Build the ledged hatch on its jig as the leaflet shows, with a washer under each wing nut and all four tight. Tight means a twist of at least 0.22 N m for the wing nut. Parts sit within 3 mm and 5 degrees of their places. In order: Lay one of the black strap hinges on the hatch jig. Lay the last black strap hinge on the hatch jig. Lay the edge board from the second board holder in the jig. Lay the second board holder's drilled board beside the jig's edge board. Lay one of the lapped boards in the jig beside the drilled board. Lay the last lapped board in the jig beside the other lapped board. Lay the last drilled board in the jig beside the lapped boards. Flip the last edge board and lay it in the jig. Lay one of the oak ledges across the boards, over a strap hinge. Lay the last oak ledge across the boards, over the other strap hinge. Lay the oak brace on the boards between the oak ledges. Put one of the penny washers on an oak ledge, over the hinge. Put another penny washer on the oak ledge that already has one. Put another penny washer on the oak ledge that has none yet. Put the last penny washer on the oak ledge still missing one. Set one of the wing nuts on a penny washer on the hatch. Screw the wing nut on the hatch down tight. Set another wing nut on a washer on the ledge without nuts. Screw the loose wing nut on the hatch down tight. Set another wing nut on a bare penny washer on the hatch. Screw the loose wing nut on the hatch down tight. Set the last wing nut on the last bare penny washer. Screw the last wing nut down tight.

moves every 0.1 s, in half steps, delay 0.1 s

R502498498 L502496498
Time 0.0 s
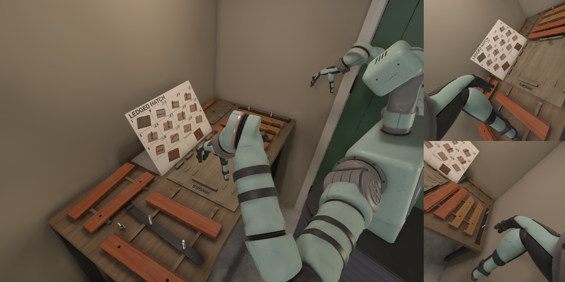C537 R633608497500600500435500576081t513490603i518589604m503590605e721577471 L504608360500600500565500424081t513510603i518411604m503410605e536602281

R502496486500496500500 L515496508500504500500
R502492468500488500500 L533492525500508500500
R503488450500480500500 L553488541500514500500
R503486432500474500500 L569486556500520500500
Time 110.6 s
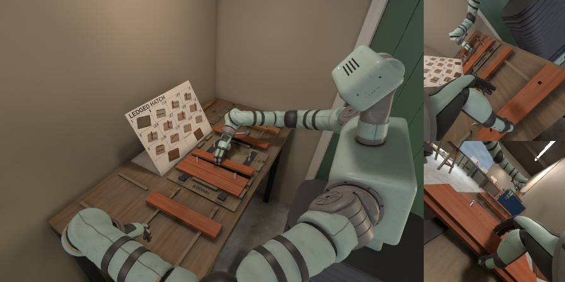C537 R515668434490595472450470419052t513508604i517573605m503573605e601639477 L452652325494599490451488414071t513502604i517419606m503419605e507608280

R502500500501500504500
R502502500503500504500
R504504499505500507500t500517498i500490500m501493500
R504502499t500506500i500497500m500498500
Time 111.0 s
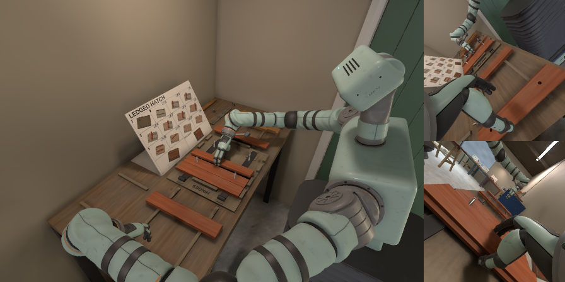C537 R515670435487596474451471418052t513508604i517573605m503573605e601640477 L452652325494599490451488414071t513502604i517419606m503419605e507608280

Rt500499500i500501500m500501500
Rt500499500i500501500
Rt500499500i500502500m500502500
Rt500498500i500502500m500502500
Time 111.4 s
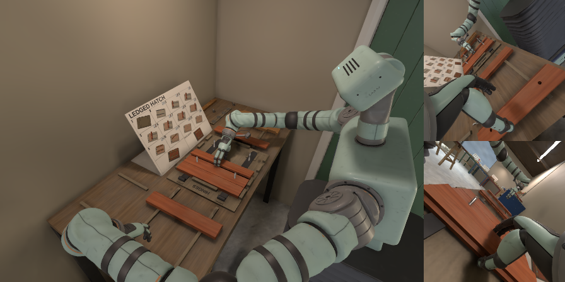C537 R515670434486596475451471418056t512506604i517574605m503575605e602641477 L452652325494599490451488414071t513502604i517419606m503419605e507608280

Rt500493500i500505500m500506500
Rt500494500i500504500m500504500
Rt500497500i500501500m500501500
hold
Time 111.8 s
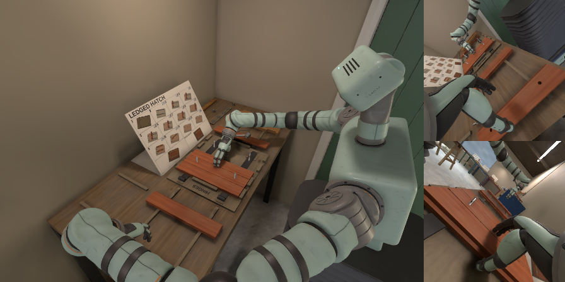C537 R515670434486596475451471418066t512501604i518579605m503579605e602641477 L452652325494599490451488414071t513502604i517419606m503419605e507608280

hold
R501498496
R497498492
R495496489
R497496492t500501500
R504498501
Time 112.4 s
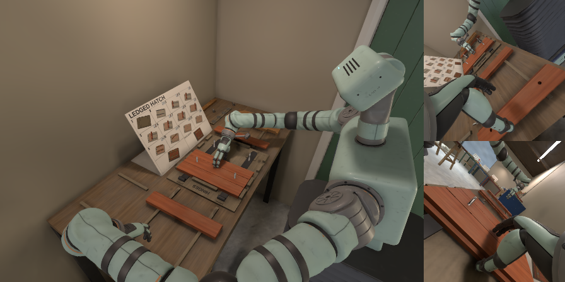C537 R514670433486596475451471418065t512500604i517578605m503578605e601641476 L452652325494599490451488414071t513502604i517419606m503419605e507608280

R509496509t501502500
R507496509
hold
hold
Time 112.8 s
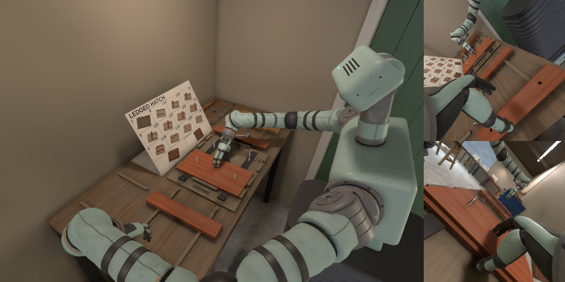C537 R514670434485596475451471418064t513502604i517578605m503578605e601641477 L452652325494599490451488414071t513502604i517419606m503419605e507608280

R509478511t500499500
R517462526502500498500t500497500i500502500m500502500
R531468553504500499500t500496500i500503500
R542478576506500497500m500502500
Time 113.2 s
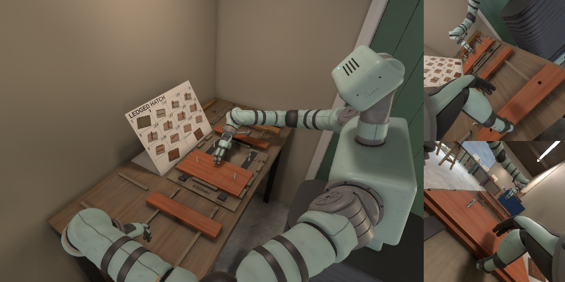C537 R516666437486596476451472418065t513501604i517578605m503578605e603638479 L452652325494599490451488414071t513502604i517419606m503419605e507608280

R547484585507500495500
R547488587507500495500
R547486587506500497500
R549486587506500497500
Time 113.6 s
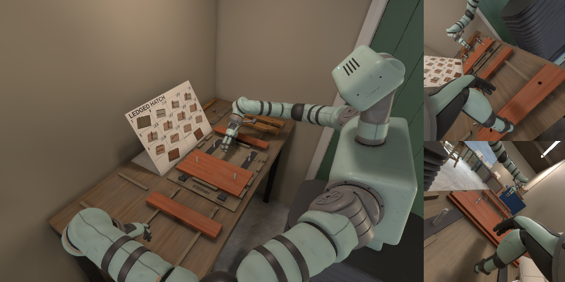C537 R524663452488597480450477417070t513498604i518581605m503580605e612633485 L452652325494599490451488414071t513502604i517419606m503419605e507608280

R549486589507500495500
R549486587507500495500
R547486585509502495500
R544490581509502495500
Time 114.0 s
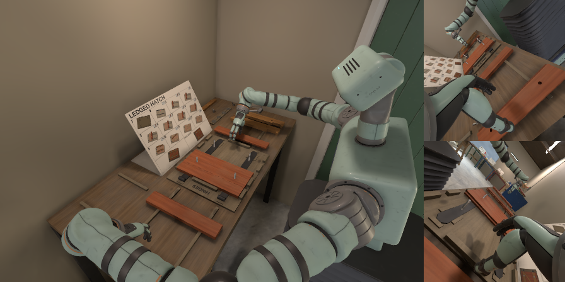C537 R535660474491598485449483416070t513498604i518581605m503580605e620627490 L452652325494599490451488414071t513502604i517419606m503419605e507608280

R531506557504500497500
R518518531502500498500
R508514513502500498500
hold
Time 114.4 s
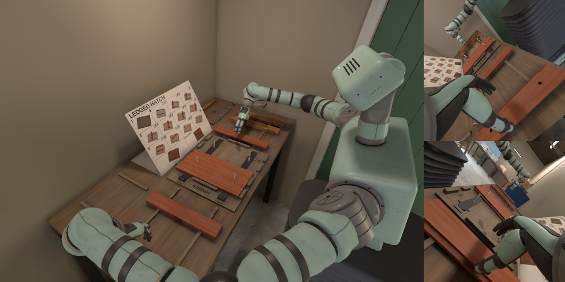C537 R542662487493599489448487416070t513498604i518581605m503580605e624625491 L453652325494599490451488414071t513502604i517419606m503419605e507608280

hold
hold
R502512500
R502528500
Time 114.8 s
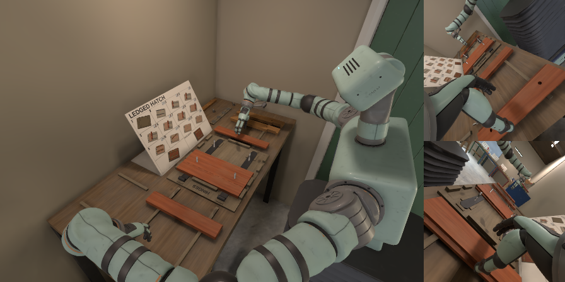C537 R542662488493599490448488415070t513498604i518581605m503580605e624625491 L452652325494599490451488414071t513502604i517419606m503419605e507608280

R502532498
R502528498
R502524498e495506495
R502520498
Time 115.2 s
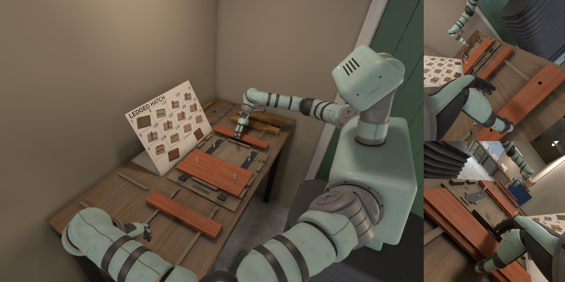C537 R542669488494599489448488415070t513498604i518581605m503580605e623629490 L452652325494599490451488414071t513502604i517419606m503419605e507608280

R502510500
R502502498
R502498498
Rt500503500i500497500m500498500
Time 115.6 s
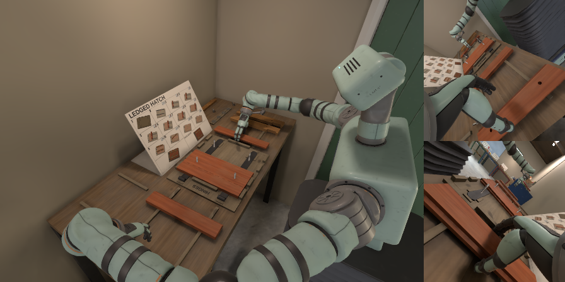C537 R542673488494599490448488415070t513498604i518581605m503580605e623629489 L452652325494599490451488414071t513502604i517419606m503419605e507608280

Rt500506500i500495500m500495500
Ri500495500
Rt500505500i500495500m500495500
Rt500505500i500495500m500495500
Rt500505500i500495500m500495500
